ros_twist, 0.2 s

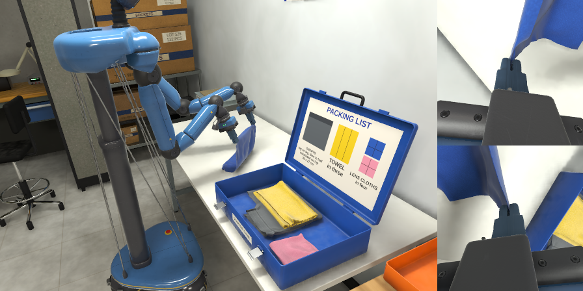R 470 -179 196, 34 -19 -92, 64 -67 37, 2. L 663 2 196, 34 -20 -92, -63 67 -38, 2. Base. Camera -82 -1482 850, 30 85 -43, 93 -36 -7

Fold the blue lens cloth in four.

right_twist: {linear: {x: 0.002, y: -0.005, z: -0.008}, angular: {x: 0.00, y: 0.00, z: 0.00}}
right_gripper: {position: 0.000}
left_twist: {linear: {x: 0.006, y: -0.005, z: -0.009}, angular: {x: 0.00, y: 0.00, z: 0.00}}
left_gripper: {position: 0.004}
cmd_vel: {linear: {x: 0.000, y: 0.000}, angular: {z: 0.00}}
